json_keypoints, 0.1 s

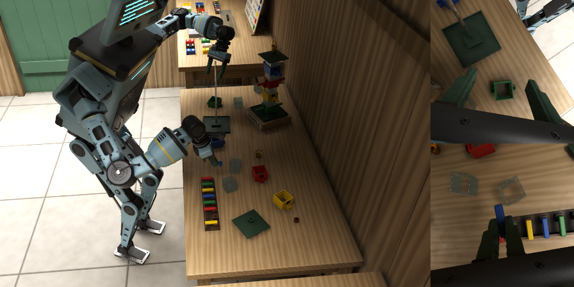R 540 -170 899, 30 24 -92, 46 -88 -8, 11. L 345 389 975, -16 -40 -90, -93 38 -1, 72. Base. Camera 965 -1355 1968, -26 74 -61, 95 33 -1
{"right": {"points": [504.6, -198.6, 1010.0, 533.0, -156.1, 900.3, 547.2, -183.3, 897.8]}, "left": {"points": [363.9, 437.2, 1082.8, 302.5, 405.9, 974.3, 388.0, 371.3, 975.0]}, "base": [0.0, 0.0, 0.000]}

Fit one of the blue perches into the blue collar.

{"right": {"points": [489.7, -152.0, 1019.9, 518.6, -113.5, 909.5, 528.1, -130.9, 907.8]}, "left": {"points": [363.7, 437.1, 1082.8, 302.3, 405.8, 974.3, 387.7, 371.2, 975.1]}, "base": [-0.1, 0.0, 0.000]}
